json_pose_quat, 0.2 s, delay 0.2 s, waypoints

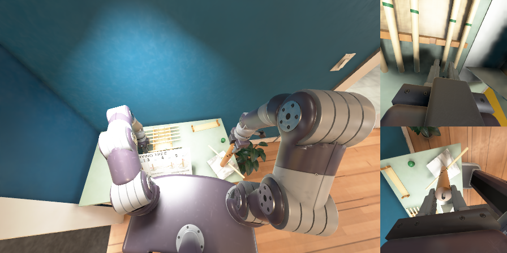R 323 -200 325, 1 -1 -100, -97 -22 -1, 37. L 384 364 50, -23 -6 -97, -94 -25 23, 23. Base. Camera 14 6 933, 57 4 -82, 8 -100 0
{"right": {"position": [0.323, -0.200, 0.325], "rotation": [0.000, 0.782, -0.623, 0.006], "gripper": 0.037}, "left": {"position": [0.384, 0.364, 0.050], "rotation": [0.093, 0.787, -0.606, -0.072], "gripper": 0.023}, "base": [0.000, 0.000, 0.000]}

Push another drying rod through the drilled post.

{"right": {"position": [0.323, -0.200, 0.324], "rotation": [0.001, 0.777, -0.629, 0.004], "gripper": 0.000}, "left": {"position": [0.378, 0.363, 0.024], "rotation": [0.093, 0.787, -0.606, -0.071]}}
